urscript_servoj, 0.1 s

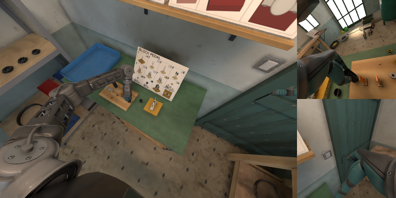R joints 113 61 -84 121 -115 98 -56, 539 -258 542, 49 29 -82, 50 -87 0, 96, tips 15 -12 123, 21 106 124, 4 106 125, -13 107 122. L joints 42 51 -54 79 91 -105 -129, 434 347 81, 0 0 -100, 88 47 0, 9, tips 15 -30 124, 15 -63 126, 6 -44 68, -10 -40 60. Torso joints 452. Base. Head 31 64. Camera 213 32 775, 38 22 -90, 51 -86 0
servoj([1.9776, 1.0623, -1.4612, 2.1033, -2.0140, 1.7152, -0.9692]) # right
rq_move(0) # right
set_thumb([0.015, -0.012, 0.123]) # right
set_index([0.021, 0.106, 0.124]) # right
set_middle([0.004, 0.106, 0.125]) # right
set_ring([-0.013, 0.107, 0.122]) # right
servoj([0.7270, 0.8839, -0.9469, 1.3805, 1.5886, -1.8242, -2.2573]) # left
rq_move(232) # left
set_thumb([0.015, -0.030, 0.124]) # left
set_index([0.015, -0.063, 0.126]) # left
set_middle([0.006, -0.044, 0.068]) # left
set_ring([-0.010, -0.040, 0.060]) # left
set_torso([0.452])
set_base([0.000, 0.000, 0.0000])
set_head([0.5328, 1.1153])

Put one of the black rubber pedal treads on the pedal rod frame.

servoj([0.7355, 0.8983, -0.9311, 1.4117, 1.6084, -1.8415, -2.2213]) # left
rq_move(255) # left
set_thumb([0.016, -0.043, 0.121]) # left
set_index([0.017, -0.049, 0.121]) # left
set_middle([0.006, -0.044, 0.066]) # left
set_ring([-0.010, -0.041, 0.058]) # left
set_base([0.000, 0.000, 0.0001])
